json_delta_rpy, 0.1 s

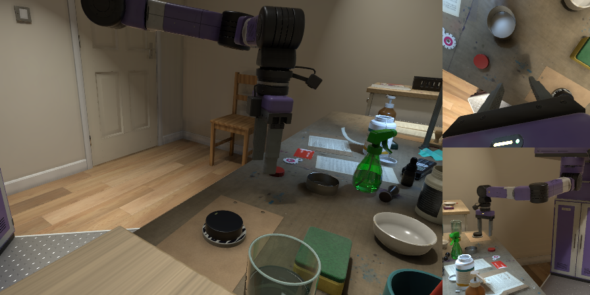R 677 -430 75, 0 0 -100, 0 -100 0, 65. Camera 472 -941 292, 20 92 -33, 98 -19 6

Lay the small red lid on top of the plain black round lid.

{"arm": {"position": {"x": 12.7, "y": 15.4, "z": -0.7}}}
